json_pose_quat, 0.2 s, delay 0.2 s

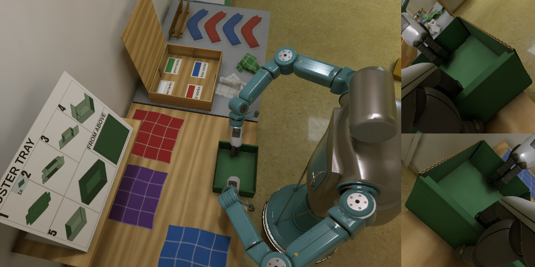R 485 -68 21, 1 -8 -100, -10 99 -8, 4, tips 16 44 123, 21 63 124, 4 63 124. L 453 153 21, 0 -1 -100, -10 100 -1, 10, tips 15 -34 123, 20 -59 124, 5 -60 123. Base. Camera 467 628 1256, 13 -50 -85, -97 -25 0
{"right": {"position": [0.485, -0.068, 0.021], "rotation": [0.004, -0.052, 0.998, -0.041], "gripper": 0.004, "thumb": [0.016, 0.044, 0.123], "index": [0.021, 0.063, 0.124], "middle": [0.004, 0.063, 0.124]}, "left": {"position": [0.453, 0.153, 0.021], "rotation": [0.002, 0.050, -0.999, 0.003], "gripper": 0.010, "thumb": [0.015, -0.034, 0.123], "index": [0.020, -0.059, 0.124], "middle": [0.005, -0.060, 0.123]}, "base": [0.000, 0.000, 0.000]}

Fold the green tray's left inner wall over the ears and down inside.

{"right": {"position": [0.484, -0.069, 0.016], "rotation": [0.002, -0.053, 0.998, -0.043], "gripper": 0.000, "thumb": [0.017, 0.064, 0.114], "index": [0.021, 0.048, 0.119], "middle": [0.004, 0.058, 0.122]}, "left": {"position": [0.452, 0.153, 0.021], "rotation": [0.003, 0.050, -0.999, 0.019], "gripper": 0.000, "thumb": [0.018, -0.057, 0.115], "index": [0.020, -0.043, 0.118], "middle": [0.004, -0.053, 0.121]}}
